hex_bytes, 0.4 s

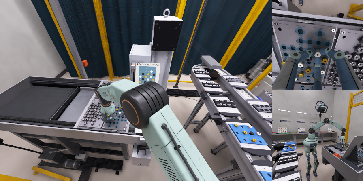R -181 622 406, 0 100 0, -87 0 49, 13, tips 0 -14 146, 13 7 145, -12 7 146. Base. Camera 626, 0 66 75, 100 0 0

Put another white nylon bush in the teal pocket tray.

800801835800800800FFF80076585A8CC87E88073288988D800800800
